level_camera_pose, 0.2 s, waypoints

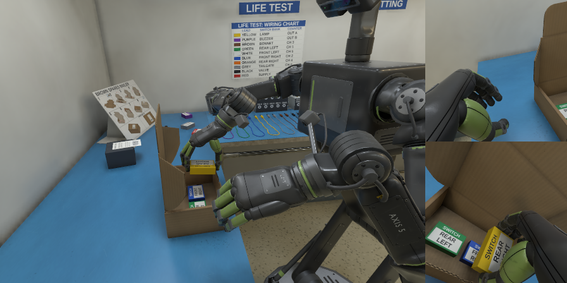R -43 343 650, -9 100 0, -99 -9 -11, 70, tips 15 5 124, 21 90 125, 4 91 125, -12 90 121, -27 88 109. L 30 288 378, -35 84 43, 93 26 25, 30, tips 15 -24 124, 21 -70 126, 4 -69 125, -13 -69 121, -27 -72 109. Base. Camera 1365, -2 38 93, 100 4 0
R489586413491600500401491489070t500500500i500500500m500500500r500500500l500500500 L508572344465584543593526525030t500500500i500500500m500500500r500500500l500500500 B500500500

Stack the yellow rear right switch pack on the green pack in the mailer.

R487586397498600500401498485055t500511500i500493500m501498500r501497500l500501500 L508572344466584543593526525030i500501500m500501500
